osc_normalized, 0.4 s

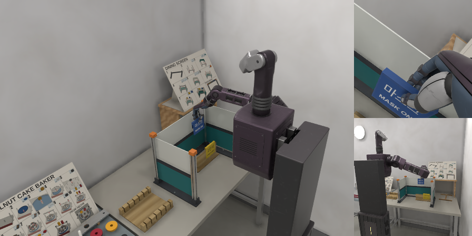R 555 -287 306, -3 21 -98, 100 9 -1, 6, tips 13 31 104, 17 50 105, 3 49 105, -10 48 102, -23 46 92. Base. Camera -351 849 1157, 59 -63 -50, -75 -65 -7

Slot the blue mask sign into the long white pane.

[0.265, -0.277, 0.307, 0.016, 0.034, 0.005, 1.00, 0.000, 0.000, 0.000, 0.000, 0.000, 0.000, 0.000, 0.000, 0.000, 0.000, 0.000, 0.000, 0.000, 0.000, 0.000, 0.000, 0.000, 0.000]
